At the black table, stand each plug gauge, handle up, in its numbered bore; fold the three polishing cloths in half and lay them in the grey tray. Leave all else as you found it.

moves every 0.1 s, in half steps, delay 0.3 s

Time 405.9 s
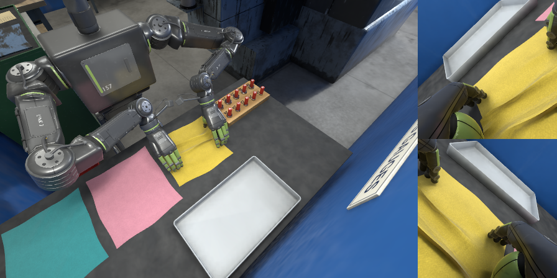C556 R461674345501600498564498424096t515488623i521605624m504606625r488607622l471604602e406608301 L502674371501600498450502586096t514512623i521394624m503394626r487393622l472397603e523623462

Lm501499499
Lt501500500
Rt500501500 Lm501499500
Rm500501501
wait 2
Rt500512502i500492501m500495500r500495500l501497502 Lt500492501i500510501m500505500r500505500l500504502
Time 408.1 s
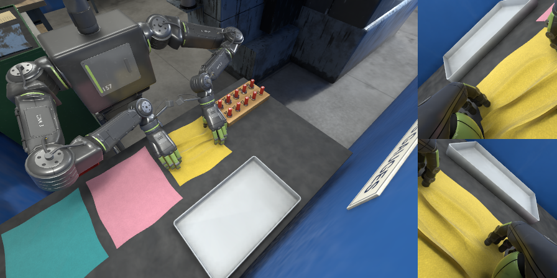C556 R461674345502600498564497424086t515492624i521587625m504601625r487590622l472588609e406608301 L502674370502600498450503586091t515514622i521414626m504402625r488413622l473417611e523623462

Rr500495500l500497500 L496506504m500505500r500505500
Rr500495500l500495500 Lm500506500r500505500
Rt500507501i500498500m500498500r500504500l500506500 Lr500505500
Rt501514502i500494500m500496501 Lr500505500
Rt501521503i500490500m500494501 Lm500506501r500505500
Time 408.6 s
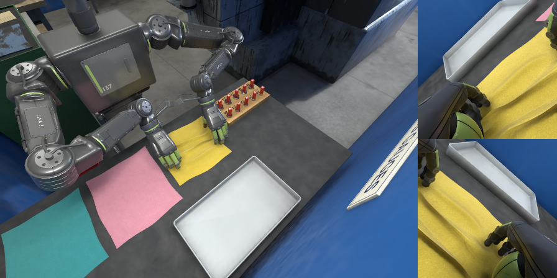C556 R461674345502600498564498423085t515493624i521585625m504601625r487582622l472582609e406608301 L502674370501600498450502586089t515513623i521413626m504404625r488421622l472410609e523623462

Rt501522502i500489500m500493501r500501500 Lt500489503i500502500m500502501r500490500
Lt501482504i500506500m500504500
R498506498t501519500i500494499m500495500r500498500l500498500 Lt501475504i500509500m500506500
Rt501519500i500495499m500494500r500497500l500497500
R500506494t501518500m500493500r500496500l500497500 Lt501479502i500507499m500506500r500501500
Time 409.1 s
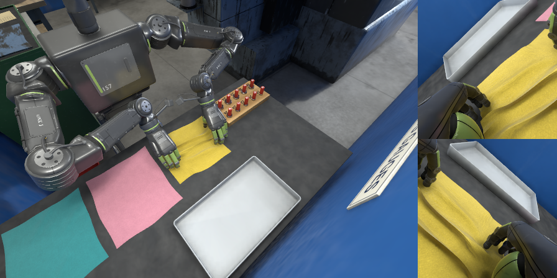C556 R461674345501600499565498424073t514499625i521578625m504597625r487586622l472589609e406608301 L502674371501600498450502586088t514512623i521414626m504404625r488421622l472410609e523623462

Rt501517500i500496500m500493500r500496500l500496500 Lt501481501i500506499m500505500r500502500
R500504492t501517499i500496500m500494500r500496500l500496500 L500506496t501481501i500506499m500505500r500503500
Rt501517499i500496500m500495500r500497500 L502506496t501481501m500505500r500503500
Rt501516498i500495499m500495499r500496500l500496500 L502504496t502482500i500503500m500505500r500503500
R502506494t501517498i500493499m500493500r500493500l500494500 Lt502482500
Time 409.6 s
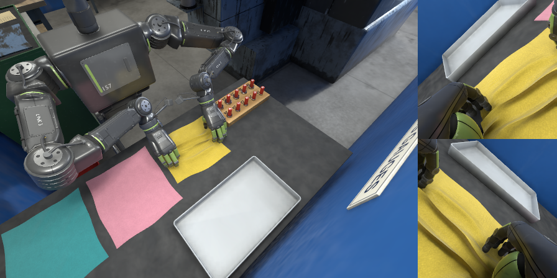C556 R461674346501600499565499424059t514507625i521571624m504591625r487582622l472583609e406608301 L501674372501600499450501586069t514501625i521424625m504411625r488417622l472410609e523623462

Rt501517497i500493499m500492499r500492500l500493500 Lt502483500i500503500m500504500r500502500
Rt502517498i500494500m500493500r500493500l500493500 Lt502484499i500503500m500504500r500503500
R500504494t502515497i500494499m500493499r500493500l500493500 Lt502484499i500504500m500504500r500504500
Rt501513498i500494499m500494500r500494500l500494500 Lt502483499m500504500r500504500
R500506496t501511498i500494499m500494500r500494500l500494500 Lt501483498i500505499m500506499r500506500
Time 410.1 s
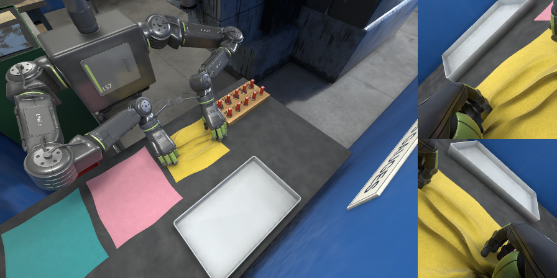C556 R461674346501600499565499424035t515521624i521562623m504581625r487573622l472575609e406608301 L501674372500600500450501587057t514495625i521428625m504416625r488420622l472410609e523623462

Rt500507499i500494500m500495500r500495500l500495500 Lt501482498i500505499m500506499r500505500
Rt500505499i500495500m500495500r500495500l500495500 Lt501482498i500506499m500507499r500506500
R496506500t500505499i499494499m500494500r500496500l500496500 Lt502482498i500506500m500507500r500506500
Rt500505499i499494499m500493500r500496500l500496500 L502502498t502483498i500506500m500506500r500506500
R496506502t500506498i499494498r500496500l500497500 Lt502484497i500506499m500506499r500506500
